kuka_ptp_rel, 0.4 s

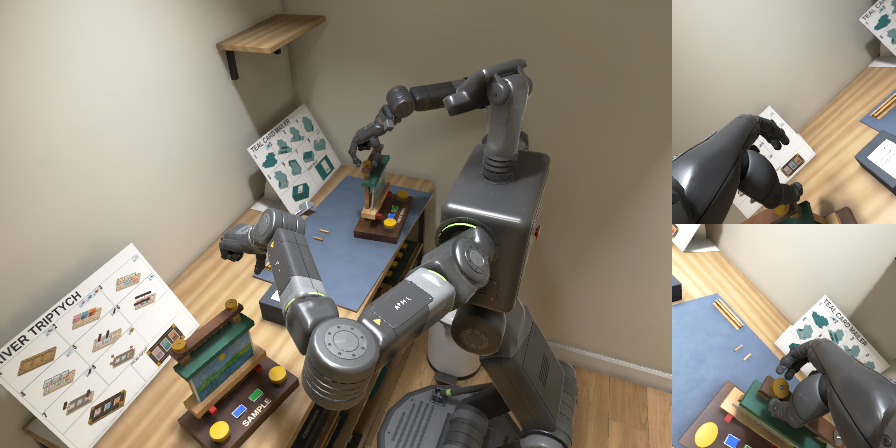R joints 124 75 -117 121 80 -61 35, 429 -306 1118, -1 -1 -100, 97 22 -1, 34, tips 15 22 124, 24 71 126, 6 71 126, -10 39 64, -21 39 58. L joints 134 76 -122 125 70 -52 46, 456 285 1176, 26 -5 -96, -94 20 -26, 55, tips 15 -12 124, 24 -82 125, 7 -82 125, -10 -40 66, -22 -39 60. Torso joints 372. Base. Camera -129 891 1860, 40 -70 -59, -89 -45 -7

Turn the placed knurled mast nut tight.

R: PTP_REL {A1 -1.62, A2 -0.86, A3 0.23, A4 -9.70, A5 24.19, A6 2.42, A7 -42.79}
R: GRIP(34.5)
R: SET_ring({ring_x 0.1, ring_y 1.0, ring_z 0.6})
R: SET_little({little_x -0.4, little_y 0.3, little_z 1.0})
L: PTP_REL {A1 0.10, A2 0.01, A3 0.06, A4 0.01, A5 0.12, A6 -0.10, A7 -0.05}
L: GRIP(55.2)
